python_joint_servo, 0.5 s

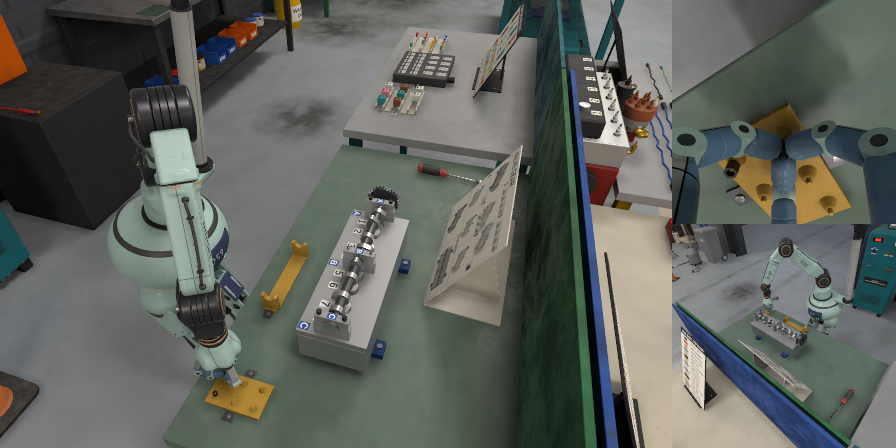R joints 48 36 112 13 27 -89, 284 -345 19, 0 0 -100, 86 50 0, 5, tips 0 -11 132, 9 5 132, -9 5 132. Torso joints 266. Base. Camera 714 -770 945, -26 70 -66, 94 33 -2
arm.servo_j([0.830, 0.632, 1.951, 0.231, 0.472, -1.560])
arm.gripper.move(0.005)
arm.move_thumb(0.000, -0.011, 0.132)
arm.move_index(0.009, 0.005, 0.132)
arm.move_middle(-0.009, 0.005, 0.132)
torso.move(0.266)
base.move(0.000, 0.000, 0.000)

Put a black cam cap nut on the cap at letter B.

arm.servo_j([0.690, 0.466, 2.008, 0.158, 0.564, -1.799])
arm.gripper.move(0.000)
arm.move_thumb(0.000, -0.004, 0.127)
arm.move_index(0.000, 0.000, 0.125)
arm.move_middle(0.001, -0.001, 0.124)
